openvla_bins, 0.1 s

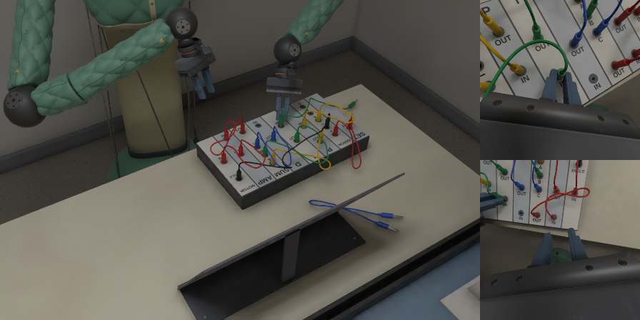R -98 -199 1504, 29 83 48, -62 55 -57, 29. L 133 -138 1647, -8 99 13, -99 -9 10, 13. Camera 1938, 0 -72 -70

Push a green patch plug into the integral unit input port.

128 128 128 128 128 128 67 128 129 129 128 128 128 0
